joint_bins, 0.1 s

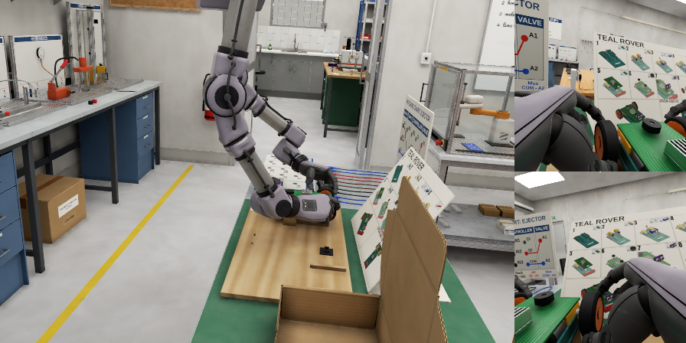R joints -18 3 51 164 -44 -123, 290 -121 77, 57 55 -61, 82 -40 40, 32, tips 14 15 124, 24 80 125, 5 45 63, -12 43 56, -28 41 51. L joints -5 -2 59 91 -46 -70, 333 27 78, 1 -75 -66, -94 22 -26, 31, tips 14 -17 124, 24 -82 125, 5 -44 69, -11 -40 61, -27 -38 55. Torso joints 789. Base. Camera -152 -1285 597, 18 93 -31, 98 -18 6

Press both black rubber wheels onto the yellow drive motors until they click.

128 128 128 128 128 128 45 128 128 128 128 128 128 128 128 128 128 128 128 128 128 128 128 128 128 128 128 128 42 128 128 128 128 128 128 128 128 128 128 128 128 128 128 128 128 128 128 128
